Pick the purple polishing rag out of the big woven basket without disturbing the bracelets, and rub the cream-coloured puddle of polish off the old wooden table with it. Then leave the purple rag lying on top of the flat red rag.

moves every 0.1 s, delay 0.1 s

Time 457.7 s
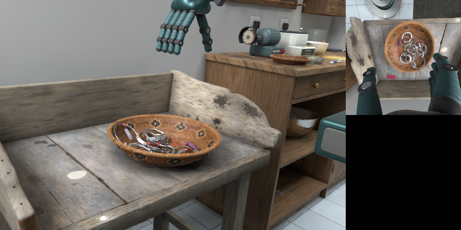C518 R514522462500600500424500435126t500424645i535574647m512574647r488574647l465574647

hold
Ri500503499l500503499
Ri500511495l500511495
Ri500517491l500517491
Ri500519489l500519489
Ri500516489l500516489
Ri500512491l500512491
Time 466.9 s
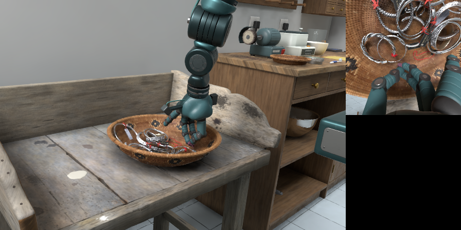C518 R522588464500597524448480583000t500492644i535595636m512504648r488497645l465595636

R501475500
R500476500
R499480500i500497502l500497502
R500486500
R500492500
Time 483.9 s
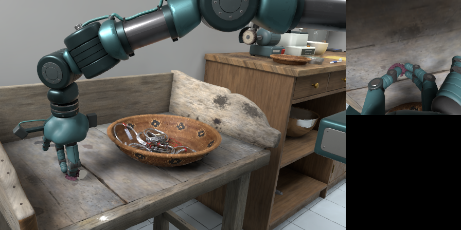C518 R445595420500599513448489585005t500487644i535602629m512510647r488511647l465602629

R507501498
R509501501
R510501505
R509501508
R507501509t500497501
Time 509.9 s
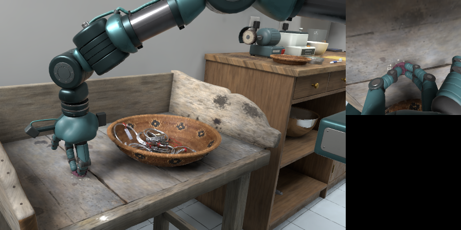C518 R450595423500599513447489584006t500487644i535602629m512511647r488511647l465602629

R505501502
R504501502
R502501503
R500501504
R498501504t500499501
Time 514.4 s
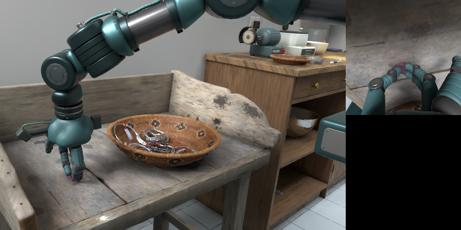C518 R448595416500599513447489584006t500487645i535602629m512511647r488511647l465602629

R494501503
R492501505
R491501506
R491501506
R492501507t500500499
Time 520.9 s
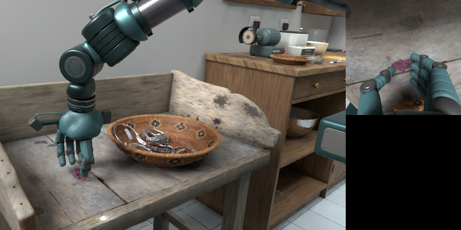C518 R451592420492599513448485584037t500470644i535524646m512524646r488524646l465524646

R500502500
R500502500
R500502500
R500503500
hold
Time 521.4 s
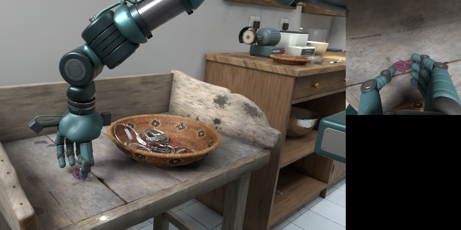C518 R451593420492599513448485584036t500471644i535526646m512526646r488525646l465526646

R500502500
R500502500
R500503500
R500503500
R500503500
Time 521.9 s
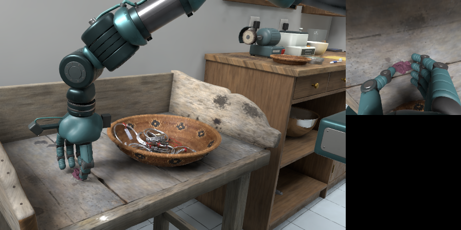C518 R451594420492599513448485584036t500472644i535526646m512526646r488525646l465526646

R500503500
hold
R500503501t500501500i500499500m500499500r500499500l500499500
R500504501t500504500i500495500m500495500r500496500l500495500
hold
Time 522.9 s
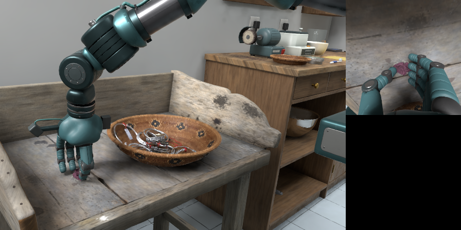C518 R451595420492599512448486584026t500475644i535519646m512518646r488519646l465519646

Ri500496500m500495500r500496500l500496500
R500507502i500496500m500495500r500496500l500496500
Rt500504500i500495500m500496500r500496500l500495500
R501508502r500496500
Rt500503501i500497500r500496500l500497500
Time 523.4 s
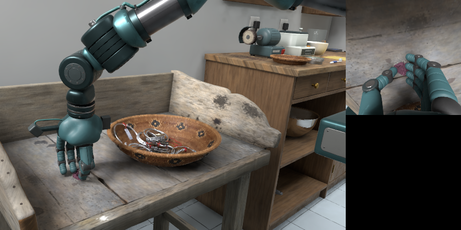C518 R451595420493599512448486584018t500476644i535512646m512511647r488513646l465512646

Rt500503501
Rt500503501
R500508503
Rt500504500
hold
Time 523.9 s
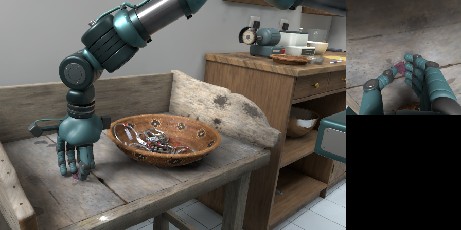C518 R451595420493599511448487584015t500477644i535510646m512510646r488510646l465510646

hold
R501508502503501501500i500496500m500496500r500496500l500496500
R501508502504501502500m500495500
Ri500495500m500495500r500495500l500495500
Rt500503501i500495500m500495500r500495500l500495500
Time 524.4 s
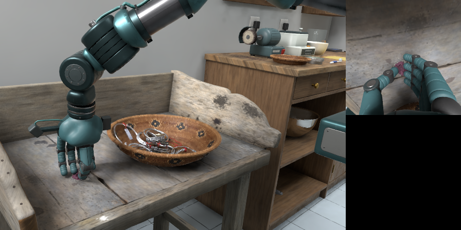C518 R451595419491599513449484584011t500479644i535507647m512507647r488507646l465507647

Rt500498501i500495500m500495500r500495500l500495500
Ri500495500m500495500r500495500l500495500
R500508503502500500500t500504499i500498499m500498499r500498499l500498499
R501506502t500513497i500496498m500496498r500496498l500496498
R501502502t500520492i500494496m500494496r500494496l500494496
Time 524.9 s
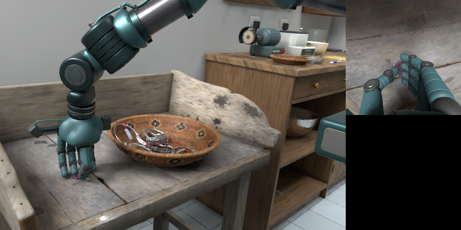C518 R451595420492599514448484584004t500480643i535501646m512501646r488502646l465501646

R500494501t500515495i500495498l500495498
R500485500m500496499r500496499
R500480500
R500479500t500505499i500499500r500496499l500499500
R500482500i500499500m500495498l500499500
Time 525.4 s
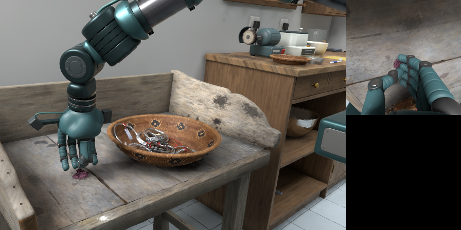C518 R451588420491598515449482584000t500491640i535496644m512499645r488499645l465496644

Ri500499500m500495498r500495498l500499500
Ri500502500m500499498r500499498l500502500
hold
Ri500503501m500499499r500499499l500503501
Rt500501500i500504501m500500499r500500499l500504501
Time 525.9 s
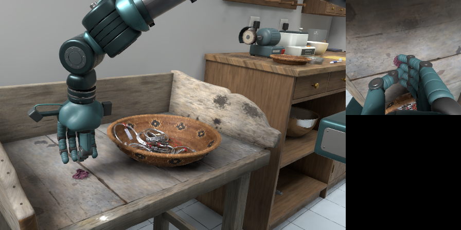C518 R451586420491598515449482584000t500493640i535497644m512501645r488501645l465497644

R500501500499500500500t500493502i500512502m500509501r500509501l500512502
R500502500498500499500t500483503i500520502m500515501r500515501l500520502
R500503500t500479504i500524502m500520502r500519502l500524502
R500503500m500514501r500515501
R500504500i500512500m500513500r500513500l500512500
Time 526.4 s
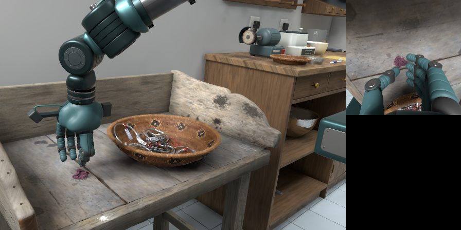C518 R451587420492599513448484584024t500477644i535521647m512519647r488519647l465521647

R500504500i500506500l500506500
R500505499r500505500
R499505499
R500505500
R500505500
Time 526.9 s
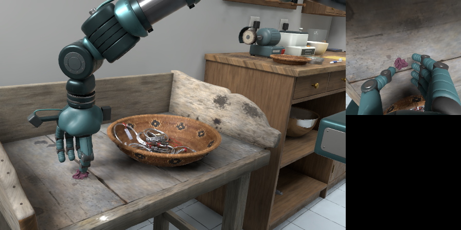C518 R451590420492599513448484584037t500472645i535527647m512526646r488526646l465527647

R500504500
hold
hold
R500504499498500500500
R499508499497500499500
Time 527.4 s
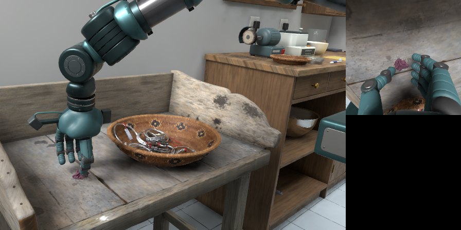C518 R451591420492599513448485584037t500471645i535527647m512527646r488526646l465527647

R499510499
R499509499499500499500
R500507499
R500505500
R500504500t500502500i500498500m500499500r500499500l500498500
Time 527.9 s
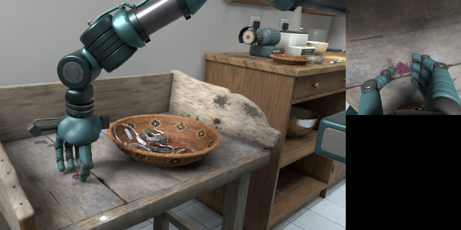C518 R451595419494599510448488585037t500472644i535527647m512527646r488526646l465527647

Rt500505500i500495500m500495500r500495500l500495500
R500504500
Ri500495500m500495500r500495500l500495500
Rt500505500i500495500m500495500r500495500l500495500
Ri500495500m500495500r500495500l500495500
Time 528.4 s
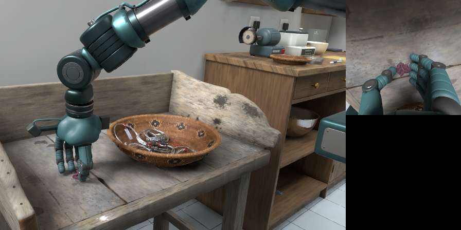C518 R451595419494599510448488585029t500474644i535521647m512521646r488521646l465521647

Rt500505500i500495500m500495500r500495500l500495500
Ri500495500m500495500r500495500l500495500
Rt500504500i500495500m500495500r500495500l500495500
Rt500504500i500495500m500495500r500495500l500495500
Rt500504500i500495500m500495500r500495500l500495500
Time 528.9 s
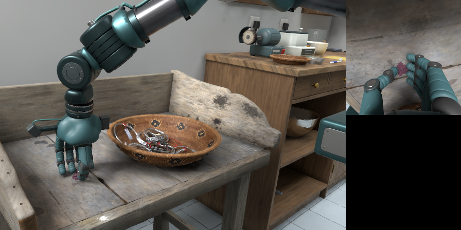C518 R451595419494599510448488585018t500478644i535514647m512514646r488514647l465514647

Rt500504500
Rt500504500
Rt500504500
hold
Rt500504501
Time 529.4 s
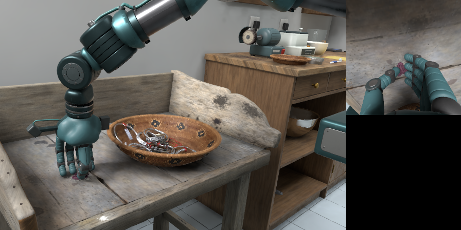C518 R451595419494599510448488585009t500483644i535510647m512510646r488510647l465510647

hold
Rt500504500
Rt500504498i500498499m500498499r500497499l500498499
Rt500512495i500494498m500494498r500494498l500494498
Rt500515492i500492497m500492497r500492497l500492497
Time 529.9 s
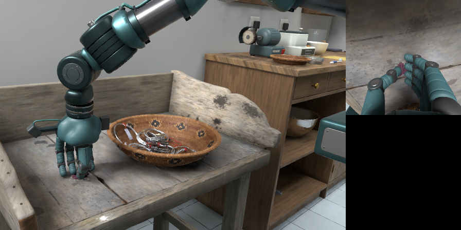C518 R451596419494599510448488585002t500488643i535508646m512508646r488508646l465508646

R500502500t500511495i500495498m500495498r500495498l500495498
Rt500505498i500498500m500498500r500496499l500498500
Rt500501500m500499500r500497499
R500502500t500499501i500501501l500501501
Rt500498502m500500501r500498500
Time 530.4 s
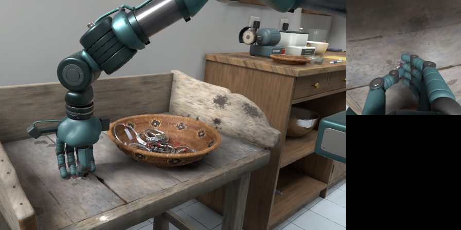C518 R451596419494599511448488585000t500493641i535504645m512505645r488507646l465504645

Rt500497502i500502501m500501501l500502501
R500503500t500496502
hold
R501504500
Rt500496502r500500501
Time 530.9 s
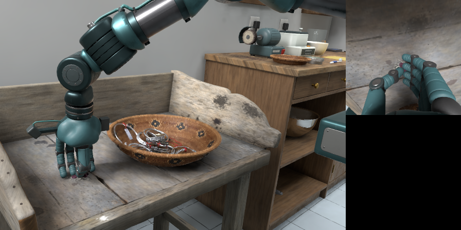C518 R451596419494599511448488585000t500491642i535505646m512506646r488506646l465505646

Ri500501501l500501501
hold
hold
hold
hold
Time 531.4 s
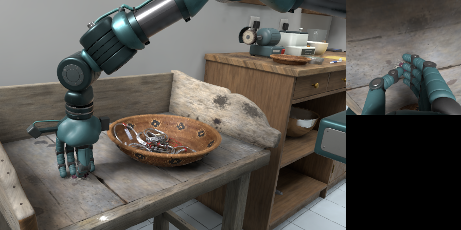C518 R451596419494599511448487585000t500491642i535506647m512506646r488506646l465506647

Rt500499501i500498499m500499500r500499500l500498499
Rt500504498i500497498m500498499r500497499l500497498
Rt500509496i500495497m500496498r500495498l500495497
Rt500509496m500496498
Ri500497499l500497499
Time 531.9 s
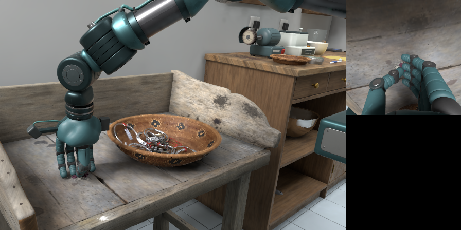C518 R451596419494599511448487585000t500493642i535502644m512504645r488506646l465502644

hold
hold
R501502499499500500500
R501501499m500496499
R500499500r500494498
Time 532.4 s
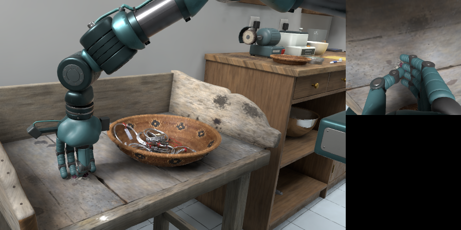C518 R451596419494599510448488585000t500494641i535501644m512504645r488507646l465501644

R500496500t500507497r500493498
R500493500
R500490500i500499500l500499500
R500487500t500507497
R500485500m500496498
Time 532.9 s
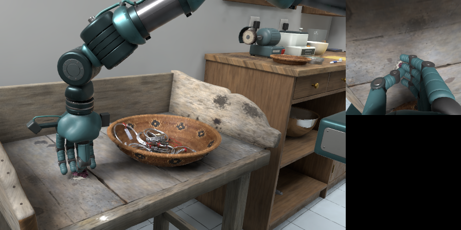C518 R451592419494599510448488585000t500495641i535500644m512503646r488507647l465500644

R500485500r500492497
R500487500
R500490500i500499500m500496499l500499500
R500493500
hold
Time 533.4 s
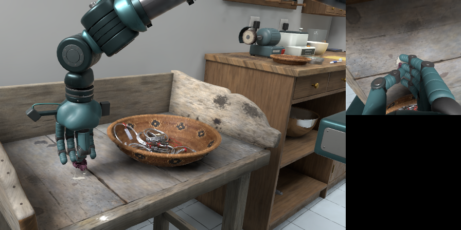C518 R451586419494599510448488585000t500496641i535500644m512503646r488507647l465500644

hold
R500500500t500507497
hold
hold
R499505500m500495498
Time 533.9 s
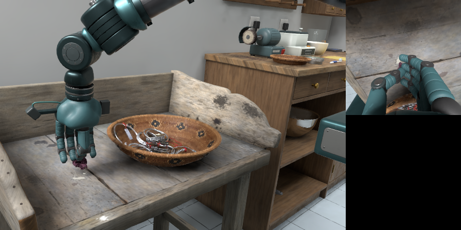C518 R451585419494599510448488585000t500496641i535499644m512503646r488507647l465499644

R498510499r500491497
R498515499i500499500l500499500
R497515499
R497514499
R498510499
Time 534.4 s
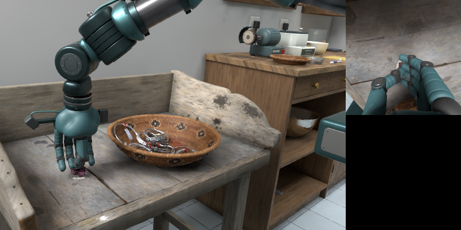C518 R450592419494599510448488585000t500496641i535498644m512503646r488507648l465498644

R499507499t500507497
R499504499
R498502499
R496501499m500495498r500491496
R496500500
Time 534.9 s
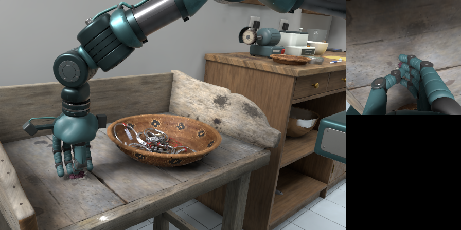C518 R449594418494599510448488585000t500496641i535498644m512503646r488507648l465498644

R497500501
R499500502
R501500502
R503500502
R505500502
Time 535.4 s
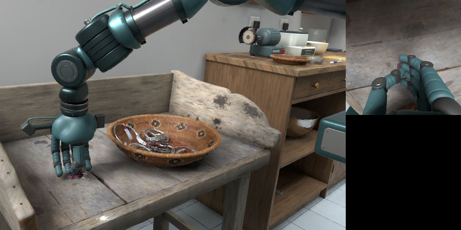C518 R448594419494599510448488585000t500496641i535498644m512503646r488507648l465498644

R506500501
R505500500
R503500499
R502500499
R501500499
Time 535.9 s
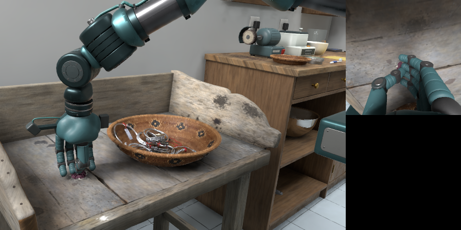C518 R451594419494599510448488585000t500496641i535498644m512503646r488507648l465498644

R499500498
R497500498
R496500498
R495500499
R495500499
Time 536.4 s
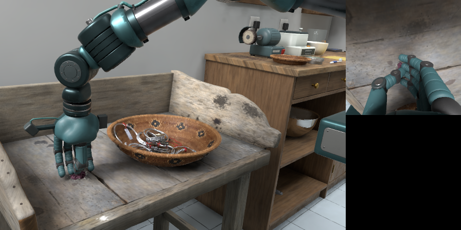C518 R449594418494599510448488585000t500496641i535498644m512503646r488507648l465498644

R496500500
R497500501
R499500502
R501500502
R503500502
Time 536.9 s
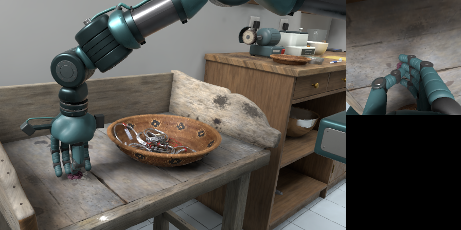C518 R448594418494599510448488585000t500496641i535498644m512503646r488507648l465498644

R505500502
R505500501
R505500501
R504500500
R502499499
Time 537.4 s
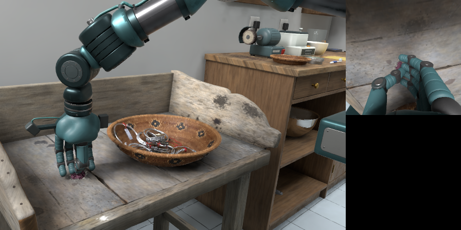C518 R450594419494599510448488585000t500496641i535498644m512503646r488507648l465498644

R501500498
R499500498
R497500498
R496500498
R495500499
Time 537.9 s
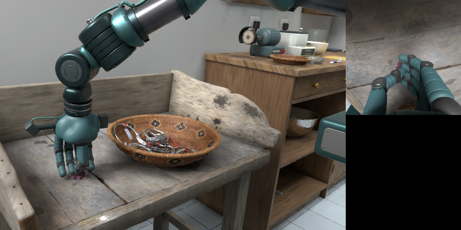C518 R450594418494599510448488585000t500496641i535498644m512503646r488507648l465498644

R495500500
R496501500
R497500501
R499500502
R501500502
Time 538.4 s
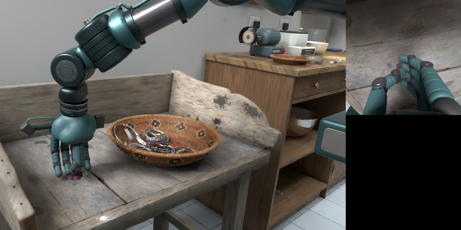C518 R448594418494599510448488585000t500496641i535498644m512503646r488507648l465498644

R503500502
R504500502
R504500503
R503500504
R503500507
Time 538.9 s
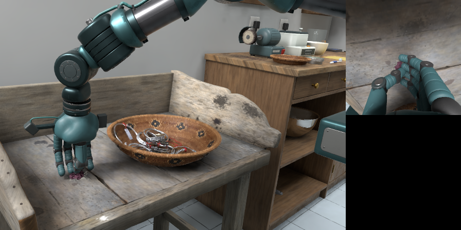C518 R449594420494599510448488585000t500497641i535498644m512503646r488507648l465498644

R502500510
R501500510
R501500508
R500500505
R498499503
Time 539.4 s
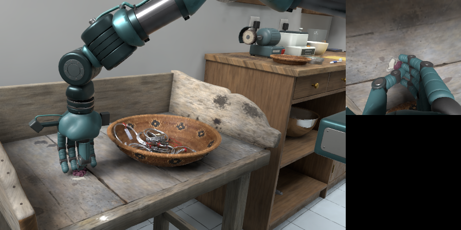C518 R450594424494599510448488585000t500497641i535498644m512503646r488507648l465498644

R497500500
R497500499
R498501497
R500500497
R502500497
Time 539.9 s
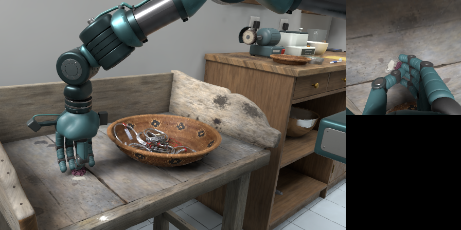C518 R449594423494599510448488585000t500497641i535498644m512503646r488507648l465498644

R503500498
R503500500
R503500501
R501500503
R500499503
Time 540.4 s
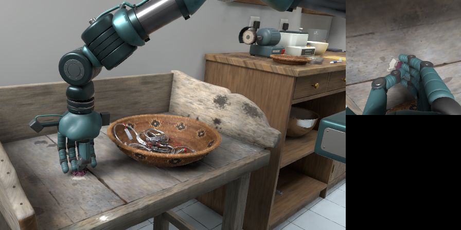C518 R450594423494599510448488585000t500497641i535498644m512503646r488507648l465498644

R500497503
R500494501
R498490501
R497487501
R494485503
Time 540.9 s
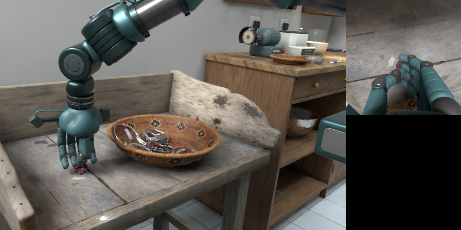C518 R450590424494599510448488585000t500497641i535498644m512503646r488507648l465498644

R492484505
R492487505
R494491503
hold
hold
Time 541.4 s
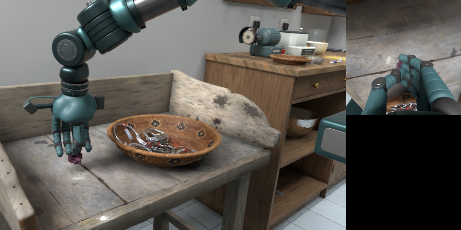C518 R446584426494599510448488585000t500497641i535498644m512503646r488507648l465498644

hold
hold
R501503497
R502506493
R504512489
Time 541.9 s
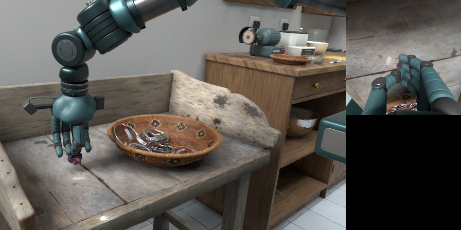C518 R447586425494599510448488585000t500497641i535498644m512503646r488507648l465498644

R505516487
R504517487
R503515489
R502511493
R501507496
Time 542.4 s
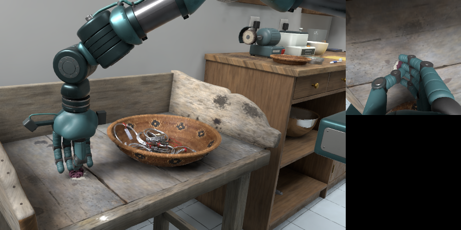C518 R449593419494599510448488585000t500497641i535498644m512503646r488507648l465498644

R498503497
R495501497
R495500499
R497500501
R498500502
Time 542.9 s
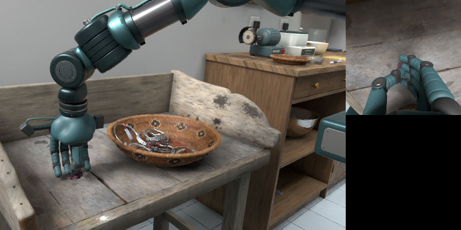C518 R448594418494599510448488585000t500497641i535498644m512503646r488507648l465498644

R501500503
R504500503
R506499503
R507500502
R508500501
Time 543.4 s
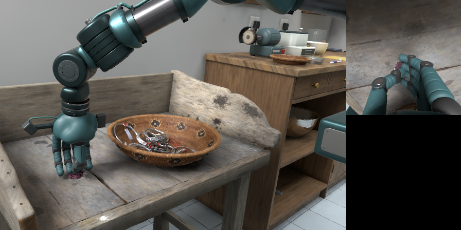C518 R449594419494599510448488585000t500497641i535498644m512503646r488507648l465498644

R507500499
R504500498
R501500497m500495498
R498500497
R496500497
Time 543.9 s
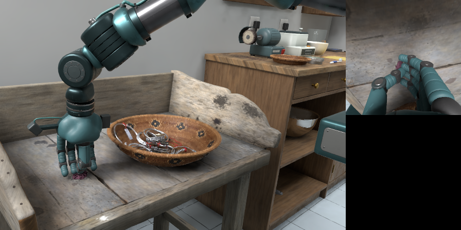C518 R451594419494599510448488585000t500497641i535498644m512503646r488507648l465498644

R494500497
R493500498i500499500l500499500
R492500499
R494501501
R496500502
